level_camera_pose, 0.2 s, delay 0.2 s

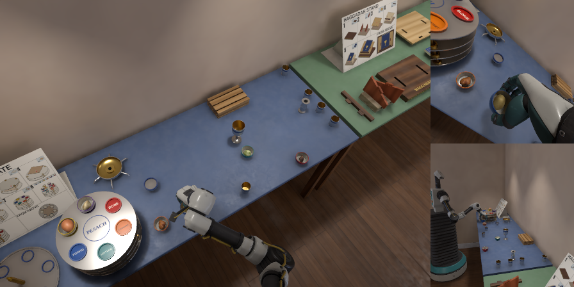R -88 1147 419, 4 99 -12, -57 12 81, 53, tips 15 12 124, 21 79 125, 3 80 126, -13 73 122, -27 75 109. Base. Camera 1268, 2 85 53, 100 -2 0
R478787355504599488443512581053t500500500i500500500m500500500r500500500l500500500 B500500500

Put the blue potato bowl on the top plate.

R467782354507599488423513563038t501518498i500489499m500493499
